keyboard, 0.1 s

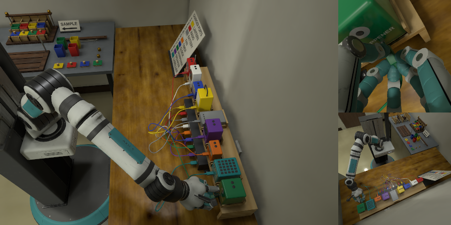R 152 807 264, 69 72 11, -71 70 -10, 11, tips 0 -24 146, 12 -3 147, 5 7 147, -6 6 146, -11 -3 148. Base. Camera 906, 1 78 63, 100 -1 0

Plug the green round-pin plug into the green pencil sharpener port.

> d1 x11
